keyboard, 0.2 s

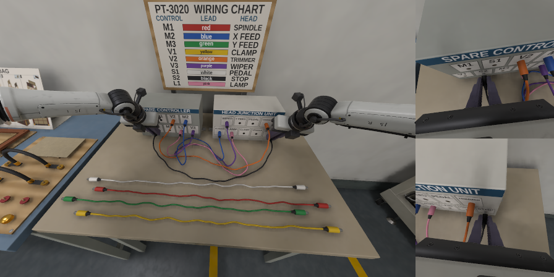R 288 431 459, -8 86 50, 99 14 -7, 14. L -246 432 494, 3 87 49, 100 0 -6, 14. Base. Head 3 44. Camera 487, 0 69 72, 100 0 0

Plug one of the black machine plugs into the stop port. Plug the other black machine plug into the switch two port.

R> d1 w12 x14 L> d1 w12 x14
